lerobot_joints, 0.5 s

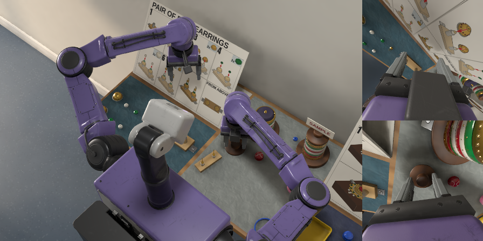R joints 78 8 102 91 -57 -125 -87, 434 66 28, -1 0 -100, 54 -84 0, 48. L joints 134 65 62 107 -29 -119 122, 460 310 167, 0 0 -100, 68 -73 0, 80. Torso joints 669. Base. Camera -253 -454 1445, 37 42 -83, 68 -73 -7
{"right_j1.pos": 78.4, "right_j2.pos": 7.6, "right_j3.pos": 101.9, "right_j4.pos": 91.1, "right_j5.pos": -57.2, "right_j6.pos": -125.2, "right_j7.pos": -87.4, "right_grip.pos": 51, "left_j1.pos": 134.2, "left_j2.pos": 64.7, "left_j3.pos": 61.6, "left_j4.pos": 107.2, "left_j5.pos": -29.1, "left_j6.pos": -119.3, "left_j7.pos": 122.3, "left_grip.pos": 85, "t1.pos": 668.8, "forward.pos": 0.0, "left.pos": 0.0, "turn_left.pos": 0.0}

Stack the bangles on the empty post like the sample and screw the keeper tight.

{"right_j1.pos": 78.4, "right_j2.pos": 7.6, "right_j3.pos": 101.9, "right_j4.pos": 91.1, "right_j5.pos": -57.2, "right_j6.pos": -125.1, "right_j7.pos": -87.5, "right_grip.pos": 21, "left_j1.pos": 134.2, "left_j2.pos": 64.7, "left_j3.pos": 61.6, "left_j4.pos": 107.2, "left_j5.pos": -29.1, "left_j6.pos": -119.3, "left_j7.pos": 122.3, "left_grip.pos": 85, "t1.pos": 668.8, "forward.pos": 0.1, "left.pos": 0.0, "turn_left.pos": 0.0}
